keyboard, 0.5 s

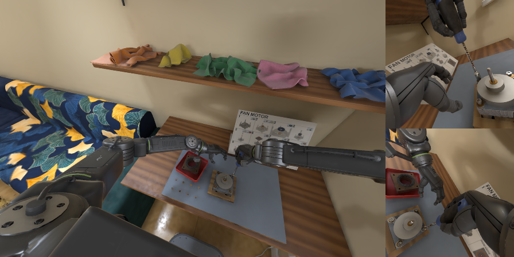R 210 505 297, -2 100 -6, -16 6 99, 22, tips 12 22 104, 20 56 106, 5 56 105, -9 36 47, -18 35 43. L 141 608 362, 39 90 -18, -91 35 -22, 49, tips 13 -8 104, 20 -70 106, 5 -70 105, -8 -34 55, -18 -33 50. Base. Camera 750, 0 71 70, 100 0 0

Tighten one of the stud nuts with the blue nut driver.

R> a1 r6 q14 x15 L> w1
